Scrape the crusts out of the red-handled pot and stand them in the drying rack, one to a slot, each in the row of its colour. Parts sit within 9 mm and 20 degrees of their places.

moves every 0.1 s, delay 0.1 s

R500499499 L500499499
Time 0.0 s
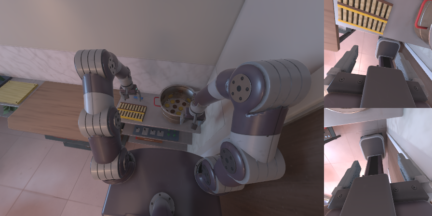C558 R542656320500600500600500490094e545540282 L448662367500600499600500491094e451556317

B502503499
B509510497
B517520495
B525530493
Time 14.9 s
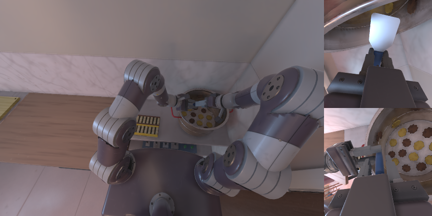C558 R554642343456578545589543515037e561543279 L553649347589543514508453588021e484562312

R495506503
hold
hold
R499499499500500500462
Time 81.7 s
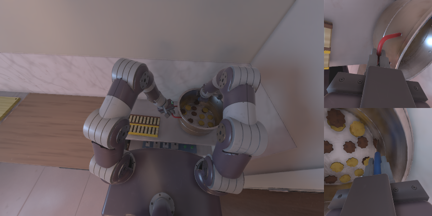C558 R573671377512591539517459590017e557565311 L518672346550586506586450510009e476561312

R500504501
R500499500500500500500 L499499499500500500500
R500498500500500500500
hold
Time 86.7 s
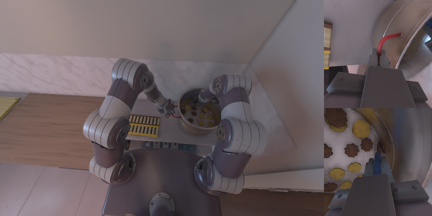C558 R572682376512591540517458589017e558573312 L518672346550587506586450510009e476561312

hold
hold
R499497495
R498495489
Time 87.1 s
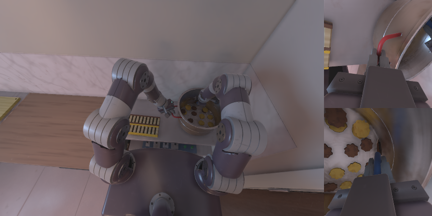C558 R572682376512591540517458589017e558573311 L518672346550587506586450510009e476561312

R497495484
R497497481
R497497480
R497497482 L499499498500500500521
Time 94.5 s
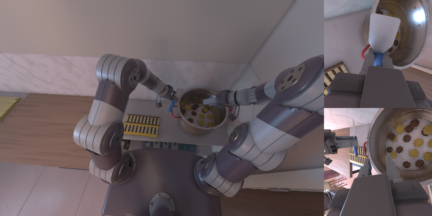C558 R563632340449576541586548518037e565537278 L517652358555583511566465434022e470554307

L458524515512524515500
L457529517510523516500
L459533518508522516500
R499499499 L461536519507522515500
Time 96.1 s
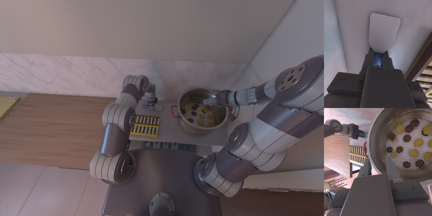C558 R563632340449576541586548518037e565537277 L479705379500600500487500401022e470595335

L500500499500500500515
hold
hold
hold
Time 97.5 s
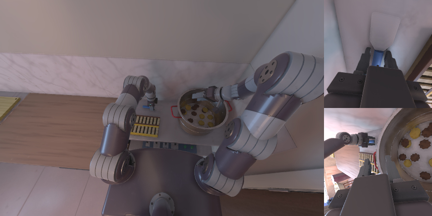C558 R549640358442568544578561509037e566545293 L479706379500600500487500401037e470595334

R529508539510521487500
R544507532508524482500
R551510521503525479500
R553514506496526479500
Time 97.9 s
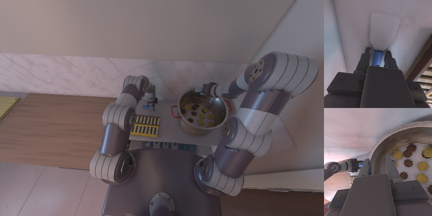C558 R565644372477572565590541487037e564546296 L479705379500600500487500401037e470595335

R550518490489525481500
R543521474483523484500
R531521463477516486500
R516516467475502486500
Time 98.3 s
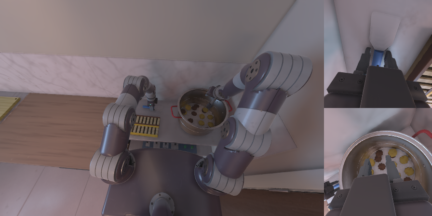C558 R583653363513587547588512453037e562546297 L479706379500600500487500401037e470595335

R504508482477487487500
R494504493479477490500
R488502497481474493500
R483500497482473497500
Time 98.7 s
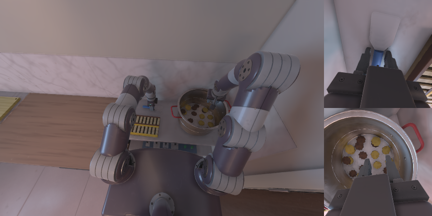C558 R582656359518596523597486480037e560548301 L479706379500600500487500401037e470595335

R480500497484474501500
R479499497487476503500
R479498498489477505500
R479498498491480506500
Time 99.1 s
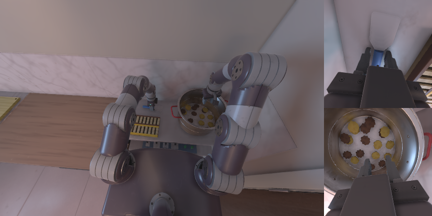C558 R572656358507600506597491523037e558551304 L479705379500600500487500401037e470595335

R481498498494483505500
R485497498496486505500
R489497498497490504500
R493498499498494502500
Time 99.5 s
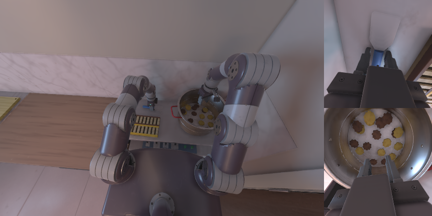C558 R567655358501600501591499540037e557552305 L479706379500600500487500401037e470595335

R497499499499498501500
hold
hold
hold
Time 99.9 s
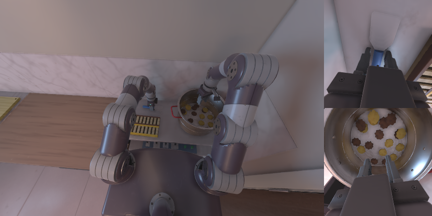C558 R566655358500600500591500542037e556552306 L479706379500600500487500401037e470595335

R500508501500500500521
R499519503
R499531506
R499540507
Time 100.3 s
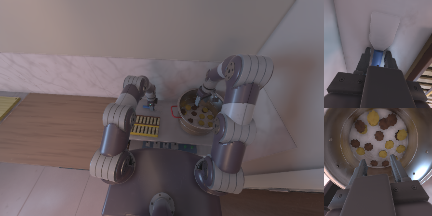C558 R566663360500600499591500542058e557557311 L479705379500600500487500401037e470595335

R500545508
R500547508
R500547508
R500544507
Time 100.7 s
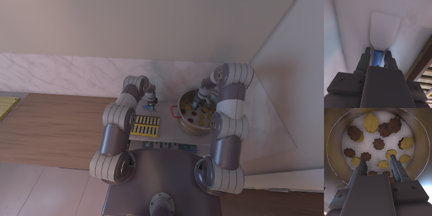C558 R566684363500600499591501542058e558571321 L479706379500600500487500401037e470595334

R500534504
R499523502
R499511500
R500503499
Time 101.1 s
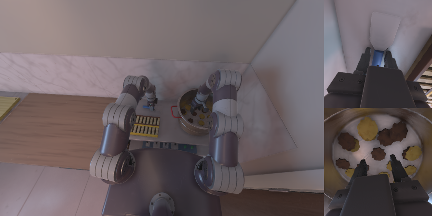C558 R566695365500600499591500542058e559580325 L479706379500600500487500401037e470595334

hold
R500499499
R500500500
R500508498
R501516496
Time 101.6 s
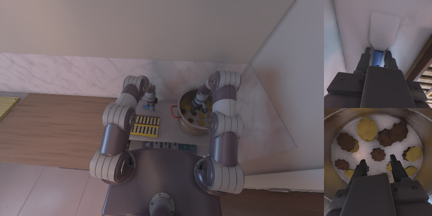C558 R566697365500600500591500542058e559581326 L479706379500600500487500401037e470595334

R501518497
R500515498
R500508499
hold
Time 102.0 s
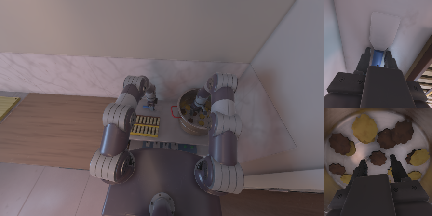C558 R566703364500600500591500542058e559586328 L479706379500600500487500401037e470595334

hold
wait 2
R499500499
R499502499
R500503499
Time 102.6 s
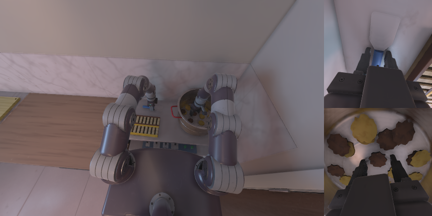C558 R566704364500600500591500542058e559587328 L479706379500600500487500401037e470595334

R500504499
R500504499
R500503499
R500499499
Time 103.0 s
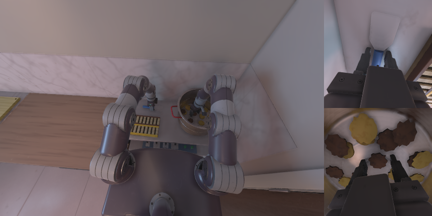C558 R566705364500600500591500542058e560588328 L479705379500600500487500401037e470595335

hold
hold
hold
hold
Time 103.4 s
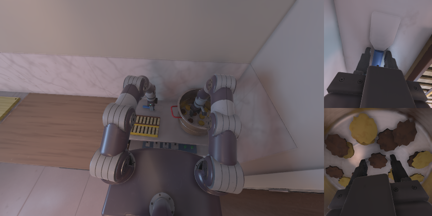C558 R566705364500600500591500542058e560588328 L479705379500600500487500401037e470595334

hold
R499499499501501500500
R499499500501501500483
hold
R500499499
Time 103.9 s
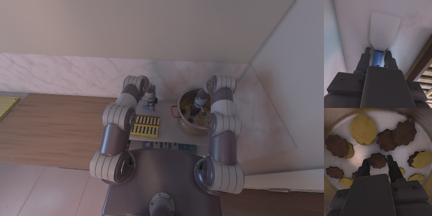C558 R566705364500600501591500541044e559587328 L479706379500600500487500401037e470595334

hold
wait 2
R498493499501497501500 L501490499500498499500
R497486498502494503500 L502480498500495497500
R494480496504490507500 L506473496500488492500
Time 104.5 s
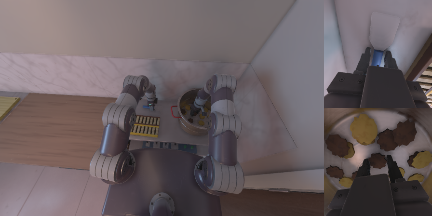C558 R566703364499600502590501544044e560585327 L479703379501600500490500401037e469591333

R491476495506487510500 L510470494499482487496
R488470493508484511500 L516466491497478485500
R484466491510482512500 L521463489496476483500
R482463489511481512500 L529459484495476482500
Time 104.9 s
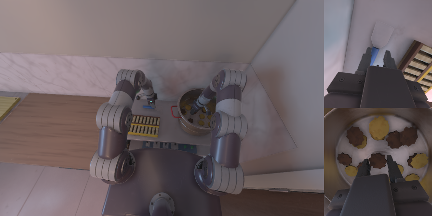C558 R561692362484598510578507562044e563573321 L485690376519598501517497402033e466579329

R481461487512480512500 L535457480493476482500
R479459486513480512500 L540457477491477483500
R479459487514481511500 L544458475490478483500
R480460488515482511500 L546459473488479483500
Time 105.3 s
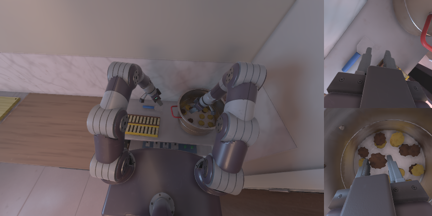C558 R553675357464591520556504583044e564561311 L501672368542591502548480415033e467566320

R481462488516483510500 L547461473487480483500
R482465488515485509500 L548463473486481483500
R483468489513486508500 L547466473485481483500
R486474492511489506500 L543472476484481482500
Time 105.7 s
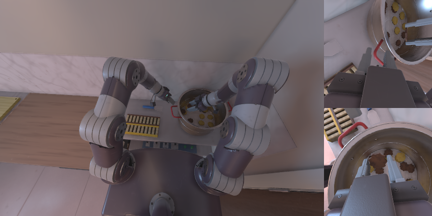C558 R545660353447579529535489593044e565553302 L521656357562579502563452438033e471558311

R491483494508493504500 L537479481484483483500
R495491497 L528490489486487486500
L521500495490491490500
L517506498495496494500
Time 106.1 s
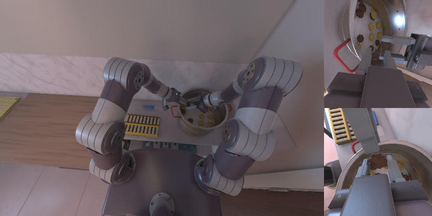C558 R542653351441574532527481594044e564551300 L535649351576565503561429466033e474559309

L514508498498499498492
L508506498
hold
L499499499
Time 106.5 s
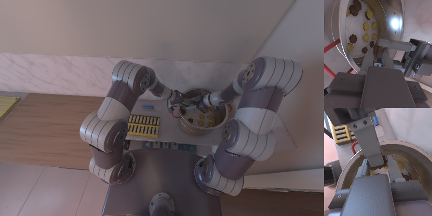C558 R542653351440574531527482594044e564551300 L540652350578562503560426470025e477561310

L498499499501500500476
R499499499
hold
hold
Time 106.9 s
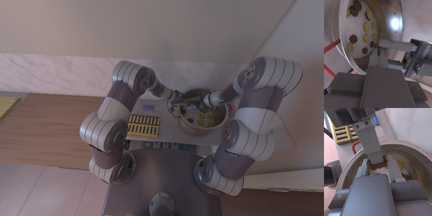C558 R542653351440574531527482595044e564551300 L540652350578562503560426469004e477561310

hold
hold
R499499499500500500510
hold
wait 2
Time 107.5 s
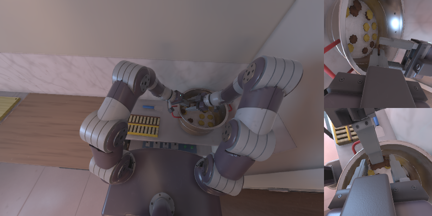C558 R542653351440574531527482595054e564551300 L540652350578562503560426469004e477561310

R500502499500499499504 L494496499
R502507499500498496500 L485492499499500502500
R504511499499498494500 L470492499498499508500
R505513499499498493500 L453496499497498516500
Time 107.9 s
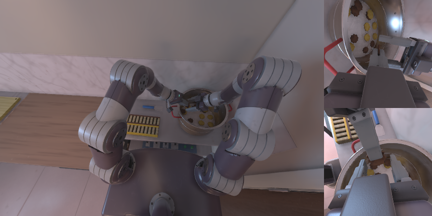C558 R543656351442576530525481595058e564552301 L536650350576564503562428470004e473558308

R506517499499496490500 L441503499497498519500
R507522498498494487500 L434511499497497519500
R509526498497494486500 L432517500497497517500
R510528498497494485500 L432521500497498516500
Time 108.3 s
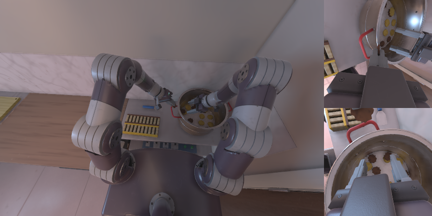C558 R546664351453585524515481597058e563555306 L511653350558582502579444475004e464552307

R510529497497493485500 L433523500498498515500
R510529497497492484500 L434524500499498514500
R510528497496492484500 L434524499499497513500
R510527497496492485500 L433525499498497513500
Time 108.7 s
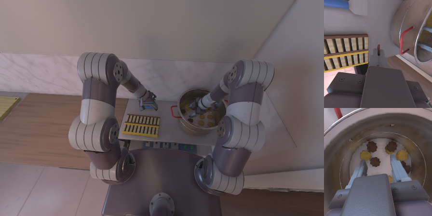C558 R551677350471595514500485599058e560561312 L482663351541591502589460479004e455554310

R510526497496492486500 L433525500498498514500
R508526496495492487500 L434525500499497514500
R507522496496493489500 L436524500499497515500
R505516497497494491500 L438524499499497516500
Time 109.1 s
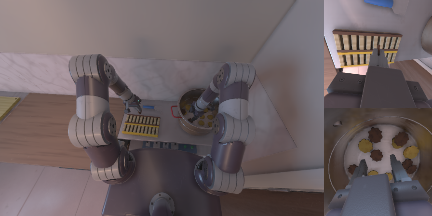C558 R555689349489599505486494599058e556569319 L454673351524597501596477484004e445559315

R503511498498495493500 L450521499499497516500
R503509498498496494500 L467515499499497515500
R503506498498498496500 L483509499500498511500
R502503498
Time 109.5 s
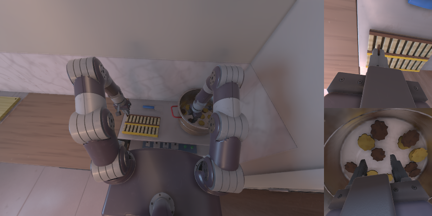C558 R556694348499600501478499598058e554572322 L436682351503600499599497488004e442563318

L499500499
R500499499
hold
R500503500 L501504498
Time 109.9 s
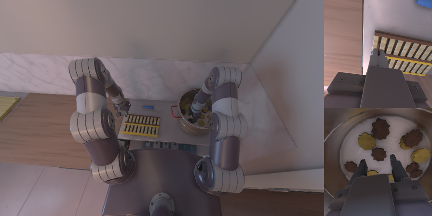C558 R556695348499600500478500598058e554573322 L435682351500600500599500488004e442563318

R499510501 L502512496500499500500
R499515501 L502518496
R500516501 L501519497
R500515500 L501519498
